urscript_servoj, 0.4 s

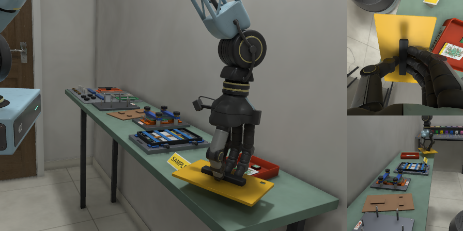R joints 28 32 18 113 -18 39 -38, 634 -146 75, -3 -3 -100, 77 63 -4, 16, tips 0 -26 175, 30 13 177, 0 13 178, -30 13 178. Torso joints 469. Camera 334 -782 360, 25 94 -23, 97 -23 8
servoj([0.4878, 0.5539, 0.3155, 1.9745, -0.3140, 0.6830, -0.6546])
rq_move(229)
set_thumb([0.000, -0.026, 0.175])
set_index([0.030, 0.013, 0.177])
set_middle([0.000, 0.013, 0.178])
set_ring([-0.030, 0.013, 0.178])
set_torso([0.469])

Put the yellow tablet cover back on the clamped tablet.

servoj([0.4245, 0.5135, 0.3823, 2.0260, -0.3504, 0.6812, -0.7294])
rq_move(253)
set_thumb([0.000, 0.003, 0.163])
set_index([0.030, -0.003, 0.171])
set_middle([0.000, -0.001, 0.172])
set_ring([-0.030, -0.003, 0.171])
